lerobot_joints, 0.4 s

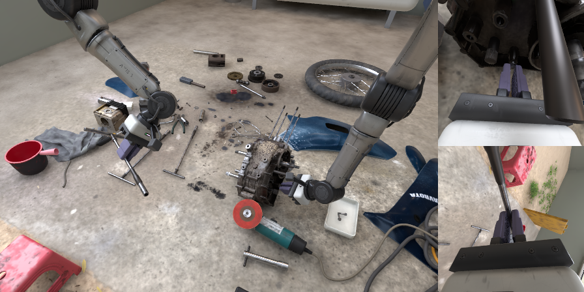R joints 21 65 -101 114 -27 -83 -130, 233 -412 342, 61 -45 -64, 51 -39 76, 8. L joints -15 -2 -16 33 64 -52 45, -17 39 76, -32 -72 -62, -95 20 26, 8. Torso joints 11. Base. Camera 626 -1 839, -69 -24 -68, -33 94 0
{"right_j1.pos": 20.7, "right_j2.pos": 64.5, "right_j3.pos": -101.0, "right_j4.pos": 114.1, "right_j5.pos": -26.6, "right_j6.pos": -83.3, "right_j7.pos": -129.7, "right_grip.pos": 9, "left_j1.pos": -14.9, "left_j2.pos": -1.9, "left_j3.pos": -16.2, "left_j4.pos": 33.0, "left_j5.pos": 64.2, "left_j6.pos": -51.8, "left_j7.pos": 45.0, "left_grip.pos": 8, "t1.pos": 10.6, "forward.pos": 0.0, "left.pos": 0.0, "turn_left.pos": 0.0}

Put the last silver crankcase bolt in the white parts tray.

{"right_j1.pos": 20.7, "right_j2.pos": 64.5, "right_j3.pos": -100.9, "right_j4.pos": 114.2, "right_j5.pos": -26.6, "right_j6.pos": -83.4, "right_j7.pos": -129.8, "right_grip.pos": 0, "left_j1.pos": -15.5, "left_j2.pos": -1.2, "left_j3.pos": -16.2, "left_j4.pos": 34.8, "left_j5.pos": 63.9, "left_j6.pos": -52.5, "left_j7.pos": 46.0, "left_grip.pos": 0, "t1.pos": 10.6, "forward.pos": 0.0, "left.pos": -0.1, "turn_left.pos": 0.0}
